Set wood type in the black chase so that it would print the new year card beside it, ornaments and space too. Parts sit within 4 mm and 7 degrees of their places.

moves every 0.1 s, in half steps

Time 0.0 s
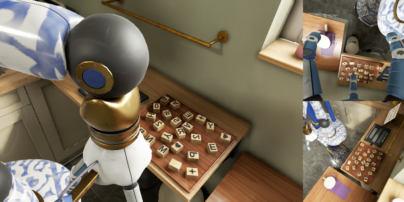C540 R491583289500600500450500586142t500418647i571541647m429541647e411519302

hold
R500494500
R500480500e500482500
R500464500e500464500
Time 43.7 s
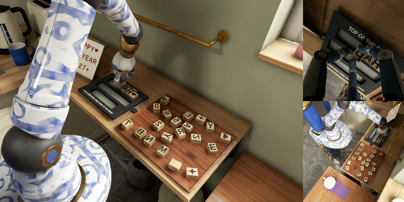C540 R471631440475594523570534437025t500482644i521509646m480509646e466524363

R501510498
R501510498
R500510500
R500510500
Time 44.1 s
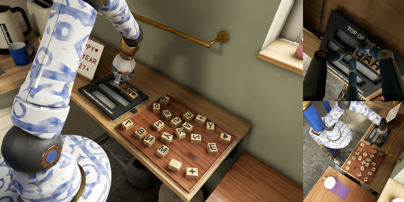C540 R471633440475594523570534437025t500482644i521509646m480509646e467525364

R500510500
R501508498
R501508498
R503510497
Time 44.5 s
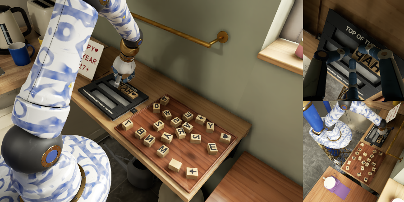C540 R471635440475594523570534437025t500482644i521509646m480509646e467526365

R503510497
R501508498
R500504500
R500502500
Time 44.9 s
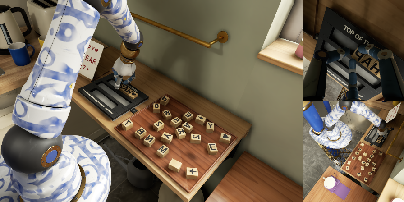C540 R471637440475594523570534437025t500482644i521509646m480509646e468527365

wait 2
Rt500499501i493500498m507499498
R500498500t500495501i497502499m502502499
R500496500t500490502i503505500m496505500
R500494500t500490501i505506500m495506500
R500490500i505505501m494505500
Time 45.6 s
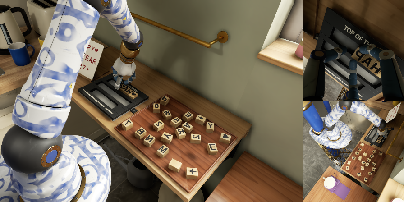C540 R471636440475594523570534437036t500473646i523512646m478512646e468526365

R500484500t500498500i502502500m497502500
R501476498t500496500i503502500m496502500
R505470497
R521468492
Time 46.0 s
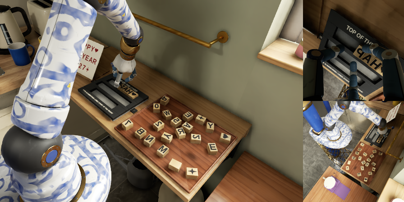C540 R471632439475594523570534437046t500469646i527515646m473515646e467524363

R540472485500498500500
R568480474500496500500
R590488464500494500500
R601496461501494498500e547506477
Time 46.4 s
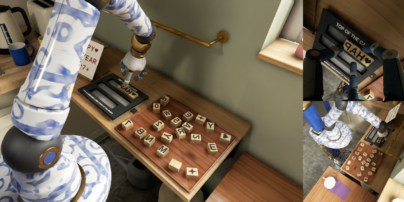C540 R484627434475594523572534439048t500468646i527516646m472516646e471523359

R604500458501494498500
R606504458501494498500
R604510458501494498500
R594516463501496498500
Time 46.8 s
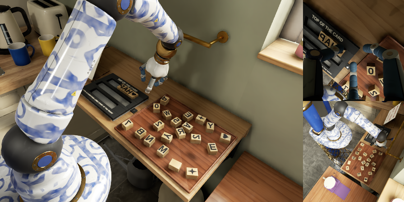C540 R506628425474594523574534443048t500468646i527516646m472516646e481526355

R579518468501496498500
R553516480
R526512488
R508506497
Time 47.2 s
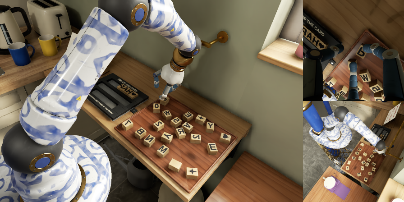C540 R518631420474594523576534444048t500468646i528516646m472516646e488530355

R501502498501500498500
hold
hold
hold
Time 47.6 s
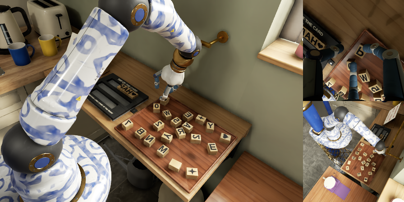C540 R518632420475594523576534445048t500468646i528516646m472516646e488530354

hold
R502508504499508502500
R502516507497514503500
R502522507497512503500
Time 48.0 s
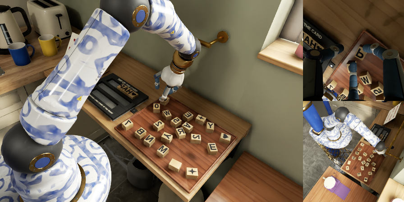C540 R518634421475594524572534440048t500468646i528516646m472516646e488531355

R502522501
R501516498498502499500
R500508500t500502500i498499500m502499500
R500502500t500508500i493496500m507496500
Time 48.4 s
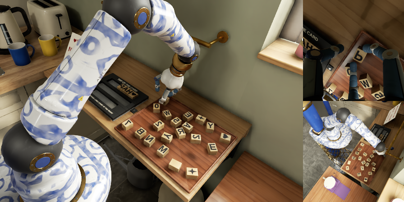C540 R518637422475594523571534438046t500469646i527515646m473515646e489533357

R501500498t500511500i490494500m510495500
R503500497t500501500i499499500m502499500
Rt500504499i494497498m507497498
R501500498t500505498i492496497m508496497
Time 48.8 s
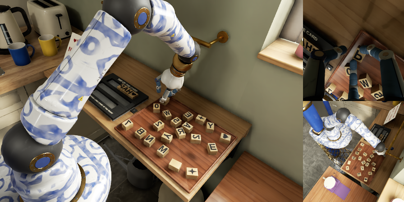C540 R519637421476594523571534438032t500476646i521511646m479511646e489533357

hold
R501496498
R501492498
R501482498
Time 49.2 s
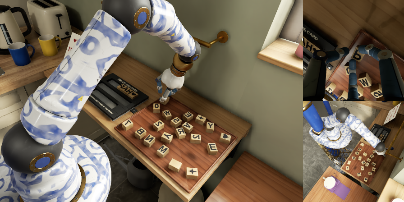C540 R519636421476594523571534438027t500481644i520509646m479509646e489532356

R500472500
R500466500
R500468500
R500478500
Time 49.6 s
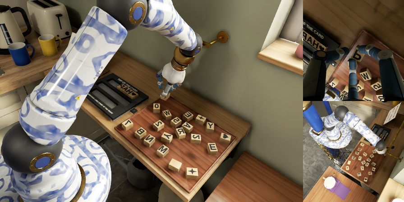C540 R519630421476594523571534438027t500481644i520509646m479509646e487530355

hold
hold
hold
R496496502501494498500
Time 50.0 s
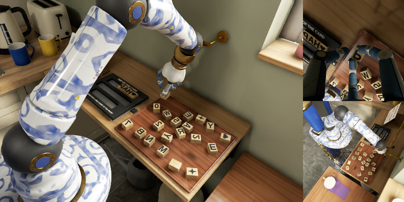C540 R519629421476594523571534438027t500481644i520509646m479509646e487529355

R489492504502484494500
R472488507503464487500
R457486513503444479500
R443488516501426474500
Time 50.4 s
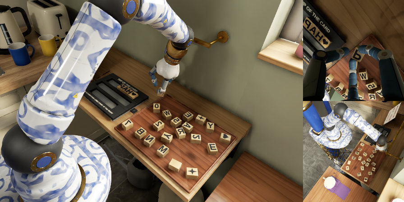C540 R514627422479596520586528458027t500481644i520509646m479509646e483527355

R436490518501414472500
R437496517500408473500
R439498518497408476500
R442502518494408479500
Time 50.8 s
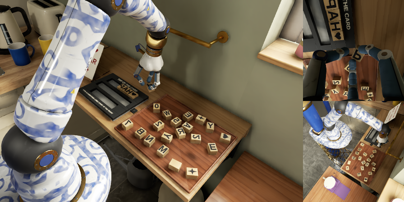C540 R500626426490599507596508527027t500481644i520509646m479509646e476525357

R442502518492406482500
R444500518489406485500
R447500520488406487500
R449500522485406490500
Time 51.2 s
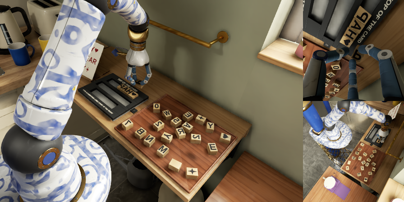C540 R489626430500600495557504582027t500481644i520509646m479509646e472526362

R448498523483406493500e491522535
R449498525480408496500e491528537
R449498527477408499500e489532543
R450502530476408500500e485540548
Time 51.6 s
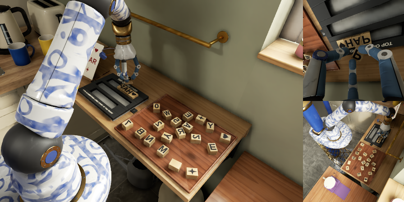C540 R479626435510598483495518598027t500481644i520509646m479509646e469531370

R451508532473410503500e482546551
R455514527475420504500e482548551
R462516525478432504500
R476516516483456504500
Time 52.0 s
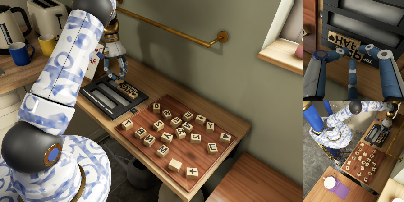C540 R471628441519594473445533577027t500481644i520509646m479509646e466541380

R486512509492476503500
R495508503
hold
R500500500500500500500
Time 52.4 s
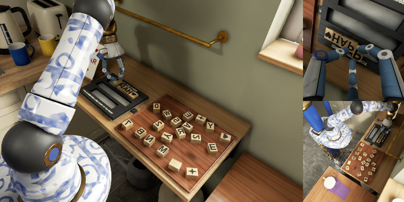C540 R469630441520594473440534573027t500481644i520509646m479509646e465544383

hold
hold
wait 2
R500504500
R500506500500502500500
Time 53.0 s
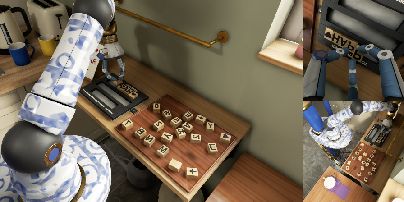C540 R470630442520594472440534572027t500481644i520509646m479509646e465544383

R500508500
R500510500
R500510500
R500510500
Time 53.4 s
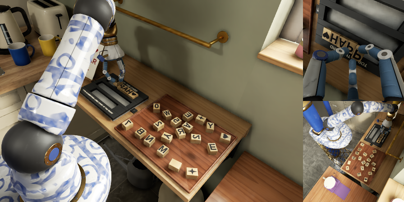C540 R470632442520594472441534573027t500481644i520509646m479509646e465545383

R498508499
R498508499
R501508498
R501510498
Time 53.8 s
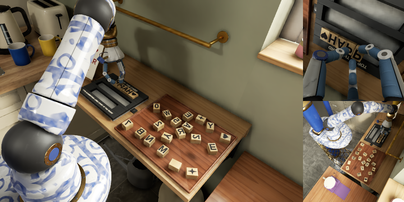C540 R470634441520594472441534573027t500481644i520509646m479509646e465545384

R501510498
R501510498
R503510497
R503508497
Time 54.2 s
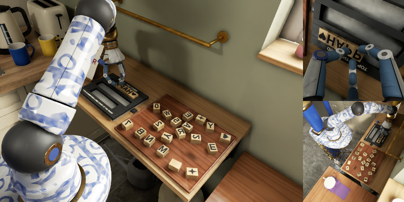C540 R470636441520594472441534573027t500481644i520509646m479509646e465546384

R501504498
R500500500
hold
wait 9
R503498497i493499498
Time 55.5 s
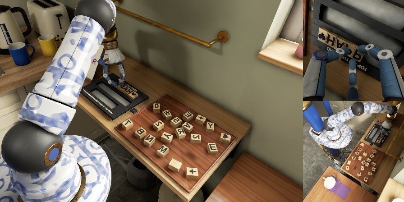C540 R470637441520594472441534573027t500481644i521509646m479509646e465546384

R504496495t500497501i497502499m503501499
R504496495t500492502i502504500m498504500
R503494497t500490502i505505500m495504500
R500490500i505505500m495504500
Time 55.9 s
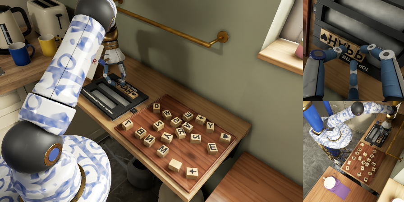C540 R470636440520594472441534573038t500472646i523513646m477513646e466545383

R500484500t500497501i503502501m497502501
R502476501t500496500i504502500m496502500
R505470497500498500500t500497500
R522470487500496500500i502501500m498501500
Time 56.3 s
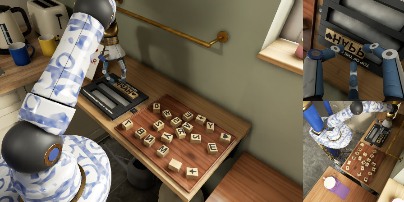C540 R471631440520594472440534572047t500468647i527515646m473516646e465543382

R542472473500492500500
R569480457503486500500
R590490443503480500500
R603496434502478501500
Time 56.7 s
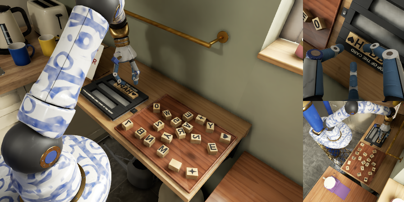C540 R487627430523594476432533566048t500468647i528516647m472516647e471535373

R609496431502478501500
R610498432502478501500
R608498432501476498500
R609500433501476498500
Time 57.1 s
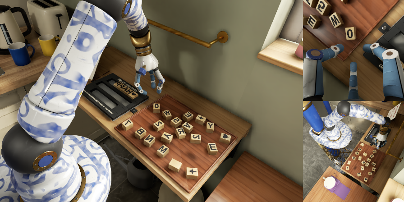C540 R510627416526595481422532554048t500468647i528516647m472516647e479528360

R609498433501476498500
R610498432501478498500
R609498431501478498500e535492445
R608500432500476497500e536496447
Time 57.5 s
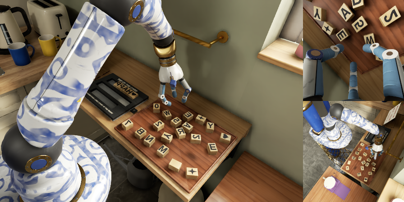C540 R530627404528595485415532542048t500468647i528516647m472516647e485525349

R609500433500476497500
R609504433501478496500
R606508434501478496500
R595514440500480497500
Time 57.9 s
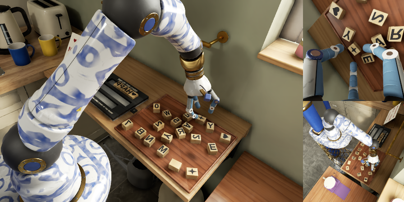C540 R555628388532594491409533525048t500468647i528516647m472516647e493526339

R580516451500484497500
R552514468500488497500
R527510484
R510506495
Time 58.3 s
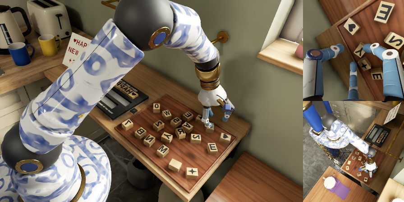C540 R564631382533594493408534519048t500468647i528516647m472516647e498529334

hold
R498500499
hold
R500502500
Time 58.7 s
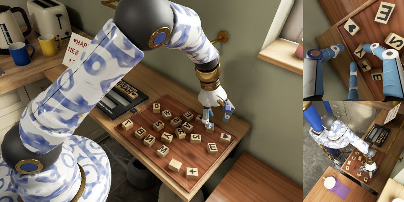C540 R564631382533594493408534519048t500468647i528516647m472516647e498529334

R501508498
R504514495
R502520494501498498500
R503524497
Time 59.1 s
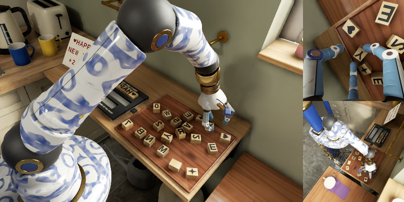C540 R565635381534594494408535518048t500468647i528516647m472516647e499530335

R500518500500500500500
Rt500503500i498499500m502499500
Rt500508500i493496500m507496500
R497500500t500509500i492496500m508496500
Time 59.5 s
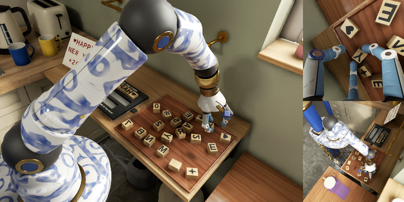C540 R565637381534594493408534519039t500473647i524514647m476514647e500531335

Rt500504499i495497499m505497499
R497500500t500502500i499499500m501499500
Rt500504500i496498500m504498500
R497498500t500503499i496498499m504498499
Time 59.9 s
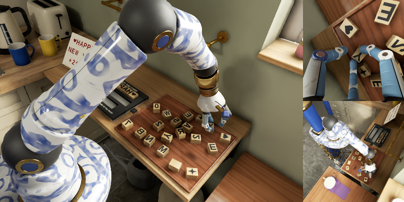C540 R565637381534594493408534519030t500478646i520511647m479511647e500531335

Rt500505498i493496497m507496497
R499494502
R500482500
R500470500
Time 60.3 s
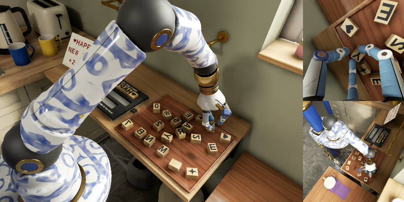C540 R564634381534594493408534518026t500482645i520509646m479509646e499530335

R500466500
R501468498
R501480498
R500492500
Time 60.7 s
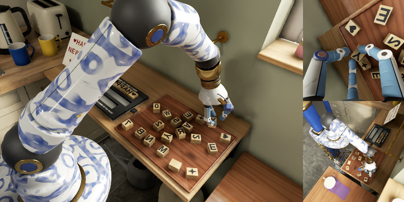C540 R564629381534594493408534519026t500482645i520509646m479509646e497528334

hold
hold
hold
R493494505
R481490513500502500500
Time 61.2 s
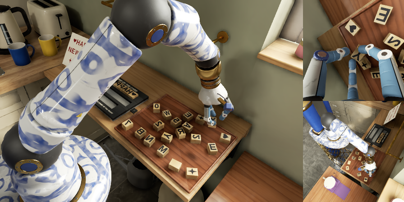C540 R564629381534594493408534519026t500482645i520509646m479509646e497528334

R457486528500506500500
R431486543500512500500
R409486558499514502500
R397490566500516503500
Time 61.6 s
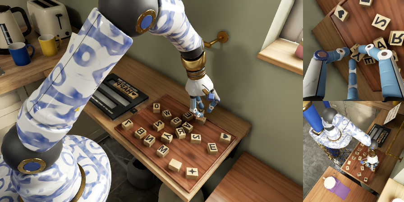C540 R551626390533594491410534525026t500482645i520509646m479509646e491524339

R391494569500518503500
R390498568499518502500e473500543
R391500569499518502500
R391502569500518503500
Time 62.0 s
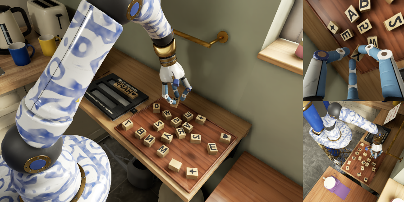C540 R528625405532594487413534537026t500482645i520509646m479509646e484524348

R391500569500516503500
R391500569499516502500
R391500569499516502500
R391502569500518500500
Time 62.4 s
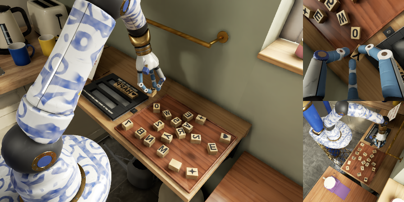C540 R506625419529594483418534547026t500482645i520509646m479509646e478527359

R390500571500518500500
R393500571500516500500
R393504571499516502500
R395510568500516500500
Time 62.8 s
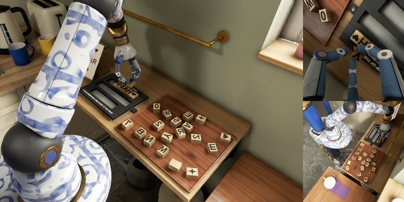C540 R483625434527594480425534556026t500482645i520509646m479509646e469534373

R403516562500516500500
R420520552500514500500
R448518535500508500500
R474512517
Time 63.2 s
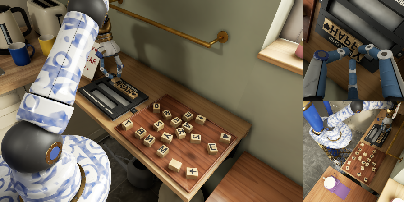C540 R466629445526594476431535563026t500482645i520509646m479509646e461544384

R490506505
hold
hold
hold
hold
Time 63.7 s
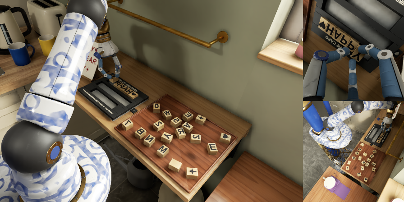C540 R465630446526594477431535563026t500482645i520509646m479509646e460544385

hold
R500498500500502500500
R500502500
R502506501500502500500
R502508501
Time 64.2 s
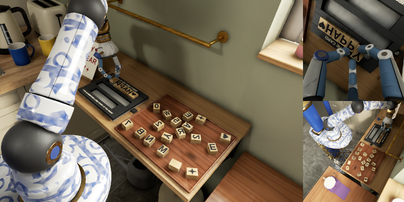C540 R465631446525594477431535564026t500482645i520509646m479509646e460545385

R500508500
R500508500
R500510500e509508502
R501510498
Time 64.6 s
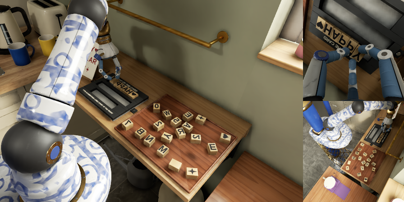C540 R465632446525594477432535564026t500482645i520509646m479509646e461546385

R501510498
R500508500
R500510500
R501510498
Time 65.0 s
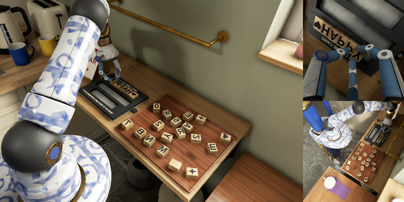C540 R465635446525594477432535564026t500482645i520509646m479509646e462547386

R503508497
R503508497
R503510497
hold
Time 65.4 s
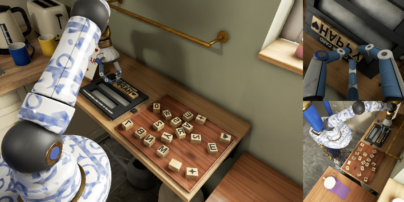C540 R465637446525594477431535564026t500482645i520509646m479509646e462547386

R500500500
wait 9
R503498497
R504496495t500498500i495500498m505500498
R504496495t500494502i500503500m501503500
